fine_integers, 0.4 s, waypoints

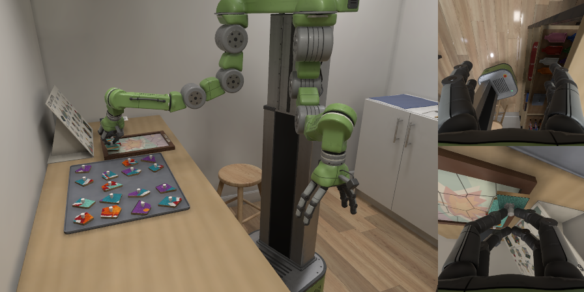R 517 -526 81, -1 -56 -83, 100 -2 0, 8, tips 18 -12 146, 18 12 146, -18 7 145, -18 -7 144. L 336 464 97, 0 0 -100, 93 -36 0, 126, tips 18 74 147, 18 -74 147, -18 -74 147, -18 74 147. Base. Camera 1063 881 601, -60 -71 -37, -76 65 -1
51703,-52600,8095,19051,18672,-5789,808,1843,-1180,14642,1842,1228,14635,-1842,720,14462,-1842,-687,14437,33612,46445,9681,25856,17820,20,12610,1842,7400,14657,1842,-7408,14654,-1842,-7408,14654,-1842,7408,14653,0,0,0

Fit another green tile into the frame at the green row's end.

50457,-53862,6126,20235,17655,-6121,0,1843,-811,14475,1842,650,14395,-1842,604,14385,-1842,-601,14418,33617,46430,9682,25853,17818,14,12610,1842,7401,14657,1842,-7409,14653,-1842,-7409,14653,-1842,7408,14653,9,-18,-2
